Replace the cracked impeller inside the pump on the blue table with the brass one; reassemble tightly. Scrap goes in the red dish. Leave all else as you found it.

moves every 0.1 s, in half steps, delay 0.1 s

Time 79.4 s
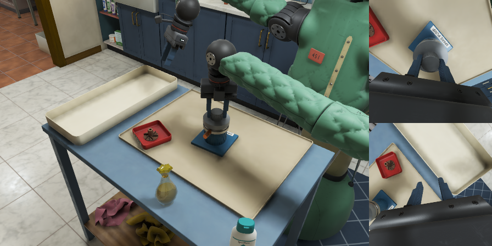C537 R477635523459590484463500593039e507580658 L524651456500600500600500492041e612610367

L503504501500558500500
L503504501500558500500
L503504501500558500500
L503504501500560500500
L503504501500560500500
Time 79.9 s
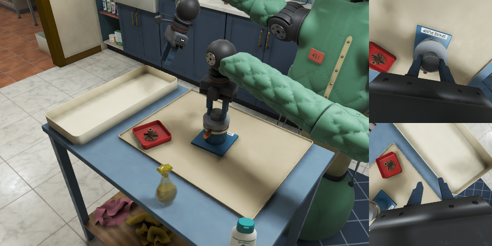C537 R477635523459590484463500593039e507580658 L524651456500600500582500443041e612612367

L503504501500558500500e496498502
L503504501500558500500
L503504501500558500500
L503504501500558500500
L503504501500556500500
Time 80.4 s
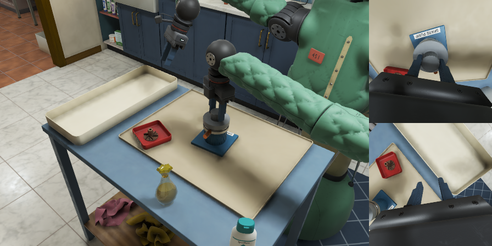C537 R477635523459590484463500593039e507580658 L524651456500600500544500410041e612612367

L503504501500544500500
L503500501500482500500
hold
L503500501500480500500
hold
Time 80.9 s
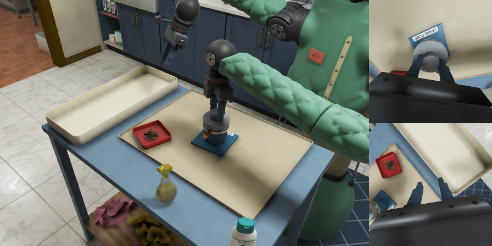C537 R477635523459590484463500593039e507580658 L524651456500600500537500407041e612612367

hold
L503502501500528500500
L503502501500554500500
L503502501500556500500
L503502501500540500500
L502502499500522500500
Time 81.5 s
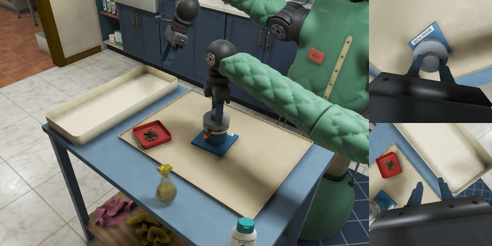C537 R477635523459589484463500593039e507580658 L524651456500600500511500401041e611613367

hold
hold
L502502499501506502519
hold
hold
